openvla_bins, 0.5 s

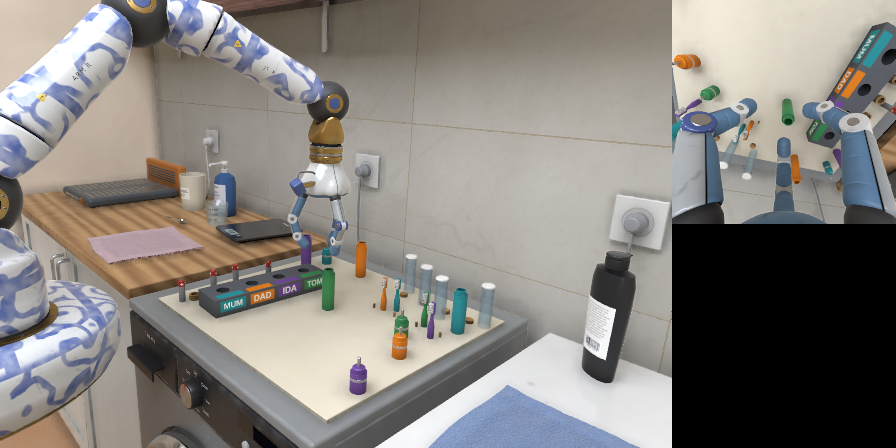R -25 32 945, -4 97 25, -51 -24 83, 56, tips 0 -43 147, 28 16 147, -29 16 147. Base. Camera 441, 3 -96 -26

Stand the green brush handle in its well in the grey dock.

137 150 160 128 133 130 28 128 139 126 119 122 124 137 122 125 128 128 128
